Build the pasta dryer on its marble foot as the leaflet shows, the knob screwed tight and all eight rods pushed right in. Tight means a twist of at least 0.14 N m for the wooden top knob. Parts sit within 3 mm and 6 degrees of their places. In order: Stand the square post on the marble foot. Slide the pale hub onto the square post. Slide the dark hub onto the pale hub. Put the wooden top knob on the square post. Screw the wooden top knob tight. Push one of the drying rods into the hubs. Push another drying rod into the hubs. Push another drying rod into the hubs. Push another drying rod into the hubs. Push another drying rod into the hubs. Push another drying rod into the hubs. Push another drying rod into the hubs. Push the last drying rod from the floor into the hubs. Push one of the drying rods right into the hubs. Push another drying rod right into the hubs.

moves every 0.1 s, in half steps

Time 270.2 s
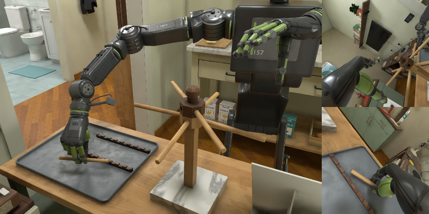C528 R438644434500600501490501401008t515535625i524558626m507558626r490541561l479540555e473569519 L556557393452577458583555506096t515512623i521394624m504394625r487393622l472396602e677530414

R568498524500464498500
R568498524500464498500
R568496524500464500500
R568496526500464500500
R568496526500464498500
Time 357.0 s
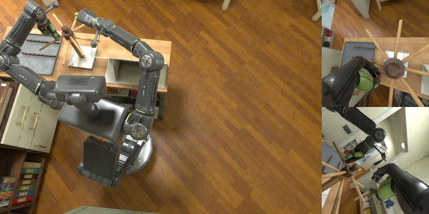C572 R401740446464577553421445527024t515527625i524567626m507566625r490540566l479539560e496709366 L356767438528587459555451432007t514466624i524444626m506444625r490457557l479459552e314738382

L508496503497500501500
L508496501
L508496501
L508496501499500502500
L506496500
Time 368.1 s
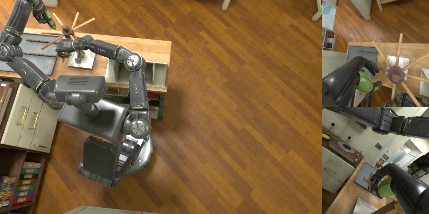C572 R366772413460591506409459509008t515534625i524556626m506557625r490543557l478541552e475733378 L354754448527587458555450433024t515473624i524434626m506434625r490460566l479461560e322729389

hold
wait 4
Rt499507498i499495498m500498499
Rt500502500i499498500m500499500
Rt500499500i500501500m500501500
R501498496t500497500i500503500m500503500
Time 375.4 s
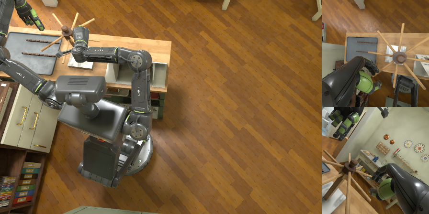C572 R399748428492588547485452586024t515527625i524566625m506566625r490541566l479539560e482707367 L348740433536577447550436441024t515473624i524434626m506434625r490460566l479461560e321713376

R513528517494526506500e476530519
R515536518494522506500e481540523
R515540518494520504500e484540522
R517540519494520504500e486544522
R515540516494518504500e488550523
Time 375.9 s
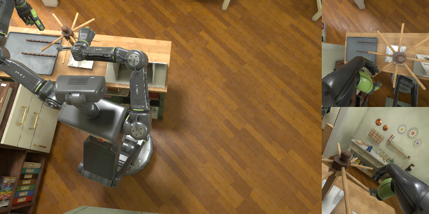C572 R403759433497590542506458590024t515527625i524566625m506566625r490541566l479539560e478717373 L348739433536577447550436441024t515473624i524434626m506434625r490460566l479461560e321713376

R514536515495516502500e489550519
R509524510497512503500e490542516
R507514505497506501500
R504504501500502500500
R503500497
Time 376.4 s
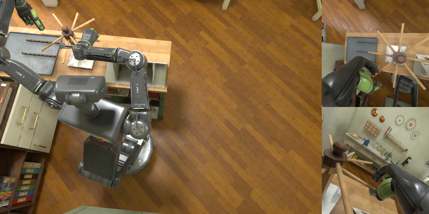C572 R406766437499592540516461591024t515527625i524566625m506566625r490541566l479539560e478725376 L348739433536577447550436441024t515473624i524434626m506434625r490460566l479461560e321713376

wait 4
R503496499
hold
R501498498
R501498498
hold
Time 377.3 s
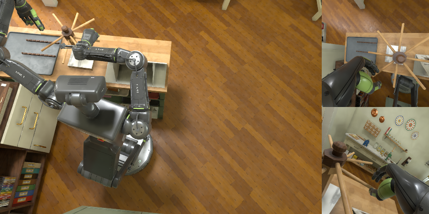C572 R406766437499592540516461591024t515527625i524566625m506566625r490541566l479539560e478726376 L348739433536577447550436441024t515473624i524434626m506434625r490460566l479461560e321713376

hold
R502504501
R504514508499500497500
R503520510e491524507
R502522511501500498500e494538511
R503522510e492534510
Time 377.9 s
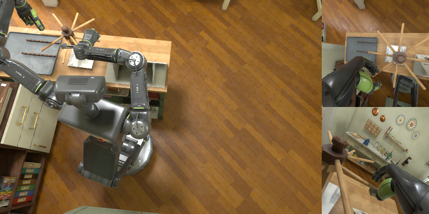C572 R406770440500592539515461591024t515527625i524566625m506566625r490541566l479539560e477730377 L348740433536577447550436441024t515473624i524434626m506434625r490460566l479461560e321713376

R502520507
R501516503
R500512500e494522504
R500504500
R503500499
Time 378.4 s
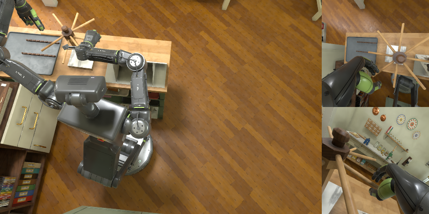C572 R406774441500592539515461591024t515527625i524566625m506566625r490541566l479539560e477735379 L348740433536577447550436441024t515473624i524434626m506434625r490460566l479461560e321713376

hold
hold
Rt500505500i500497500m500496500
Rt500506500i500496500m500495500
Rt500506500i500496500m500495500
Rt500505500i500496500m500495500
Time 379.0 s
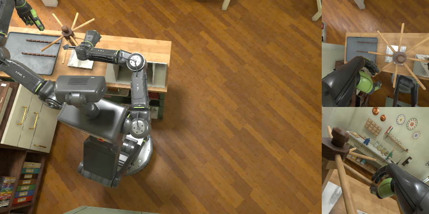C572 R406775441500592539515461591014t515533625i524562625m506561625r490541566l479539560e477735379 L348739433536577447550436441024t515473624i524434626m506434625r490460566l479461560e321713376

Rt500505500i500496500m500495500
Rt500505500i500496500m500495500
Rt500501499i500495500m500499499
Ri500497500m500500499
Rt500507497i500499499m500496498r500500499l500500499
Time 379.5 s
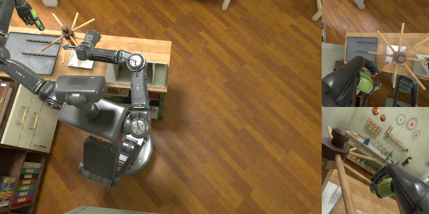C572 R406774441500592539515461591010t515534625i524558626m506559625r490541566l479539560e477735379 L348739433536577447550436441024t515473624i524434626m506434625r490460566l479461560e321713376

Rt500509498r500500497l500500498
Rl501500497
Ri499498500r500500497
Ri499497499r500500497l501500498
Rl500501498
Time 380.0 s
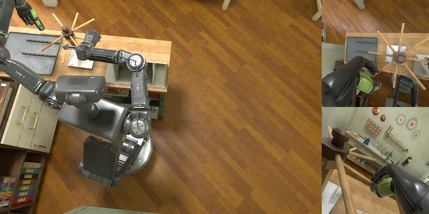C572 R406775441500592539515461591008t515536625i524559625m507559626r490540562l479539556e477735379 L348739433536577447550436441024t515473624i524434626m506434625r490460566l479461560e321713376

hold
Rr500501498l500501499
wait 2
R501496498t501509498m499494498l500500499
R500496500501500498500t501509497i499497499r500501498l500501498
R502494501499498497500
R502494501499496497500r500501498l500501498
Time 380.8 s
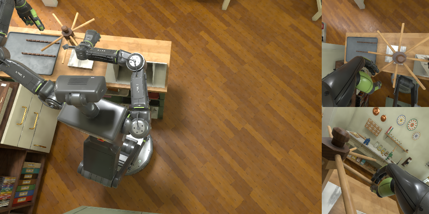C572 R406774442501592539514461591008t515536625i523559625m506558626r490542558l478541553e477735379 L348739433536577447550436441024t515473624i524434626m506434625r490460566l479461560e321713376

R502494501501496498500
R501494498501498498500
R499496497
R497496497
R497496497
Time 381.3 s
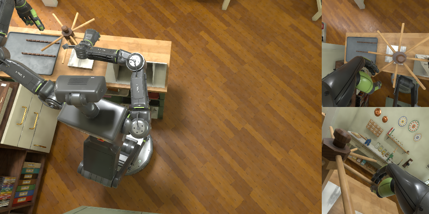C572 R406774442502592539512461591008t515536624i523559625m506558626r490542557l478541552e476735379 L348739433536577447550436441024t515473624i524434626m506434625r490460566l479461560e321713376

R499496497501500498500
R498496499
R496494499
R497494497
R497496497501500498500
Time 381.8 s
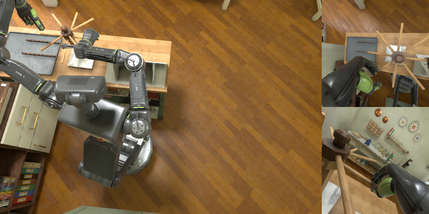C572 R405773443503592539511461591008t515536624i523559625m506558626r490542557l478541552e475735378 L348739433536577447550436441024t515473624i524434626m506434625r490460566l479461560e321713376

Rt501509498i500497499m500493497r499501499
R497498497
R497498497
R501498496
hold
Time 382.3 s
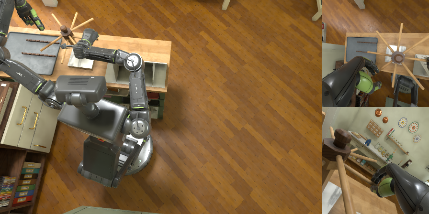C572 R404773443504592539511461591008t514535625i523558625m506558626r489543557l478541552e474735378 L348739433536577447550436441024t515473624i524434626m506434625r490460566l479461560e321713376

hold
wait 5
R503498497
R505498498
R505500498
R506500496
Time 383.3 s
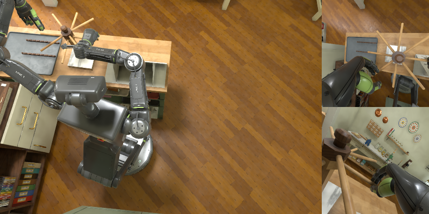C572 R405773443504592539511461591008t515535625i524558625m506558626r489543557l478541552e475735378 L348739433536577447550436441024t515473624i524434626m506434625r490460566l479461560e321713376

hold
Rt503509498
hold
Rt502510497
hold
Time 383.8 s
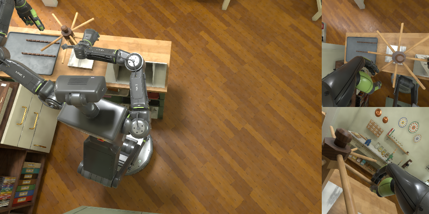C572 R405773442504592539511461591008t515535625i524558625m506558626r489543557l478541552e475735378 L348739433536577447550436441024t515473624i524434626m506434625r490460566l479461560e321713376

hold
hold
hold
Rt501507498i500498500m500495498
Rt500502499i500499500m500498499
Rt500499500i500501500m500501500
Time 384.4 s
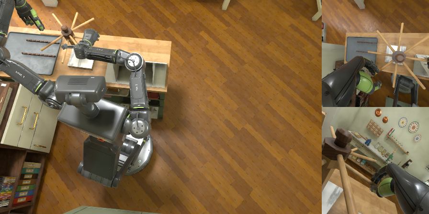C572 R405773442504592539511461591009t515535625i524559625m507558626r489543557l478541552e475735378 L348739433536577447550436441024t515473624i524434626m506434625r490460566l479461560e321713376

Rt500497500i500503500m500503500
Rt500496500i500506500m500505500
Rt500488499i500511500m500512499r500500503l500500502
Rt500491499i500507500m500509499r500498506l501498505
Rt500495499i500504500m500506500r500499504l500499504
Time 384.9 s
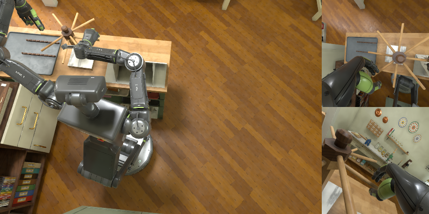C572 R405773442504592539511461591029t515525624i524568625m507568625r490542560l478541554e475735378 L348739433536577447550436441024t515473624i524434626m506434625r490460566l479461560e321713376

Rt500499500r501497504
Rr501498504l500500502
R501496496
R503488492r500500502l501499503
R502478488
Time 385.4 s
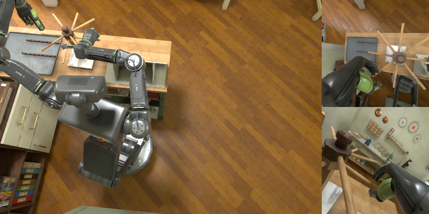C572 R405772442504592539511461591031t515524624i524569625m507570625r491540565l478540558e475734378 L348740433536577447550436441024t515473624i524434626m506434625r490460566l479461560e321713376

R503464484
R506450477500496500500
R515438469503488497500
R523432466506482496500e541446485
R530426462508478496500e553432476
